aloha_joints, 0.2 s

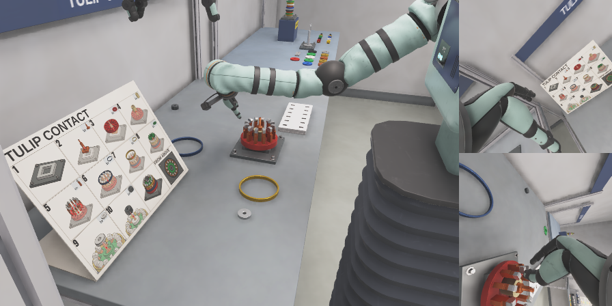R joints 49 0 -7 52 17 -140 113, 527 -239 135, -39 -27 -88, 50 -87 5, 6, tips 13 26 105, 13 52 106, 5 37 62. L joints 91 82 -58 110 116 -106 91, 466 278 500, 0 0 -100, -99 -14 0, 81, tips 13 10 103, 18 -89 104, 3 -89 105. Torso joints 400. Base. Camera 266 684 563, 25 -82 -51, -95 -30 1
[1.586, 1.430, -1.004, 1.927, 2.020, -1.853, 1.594, 1.00, 0.013, 0.010, 0.103, 0.018, -0.089, 0.104, 0.003, -0.089, 0.105, 0.850, 0.004, -0.118, 0.904, 0.290, -2.437, 1.966, 0.07, 0.013, 0.026, 0.105, 0.013, 0.052, 0.106, 0.005, 0.037, 0.062, 0.400, 0.000, 0.000, 0.000]

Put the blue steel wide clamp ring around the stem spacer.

[1.593, 1.418, -1.008, 1.919, 2.020, -1.859, 1.600, 1.00, 0.013, 0.010, 0.103, 0.018, -0.089, 0.104, 0.003, -0.089, 0.105, 0.854, 0.003, -0.119, 0.908, 0.291, -2.440, 1.958, 0.09, 0.013, 0.024, 0.105, 0.013, 0.055, 0.106, 0.005, 0.037, 0.063, 0.400, 0.000, 0.000, 0.000]
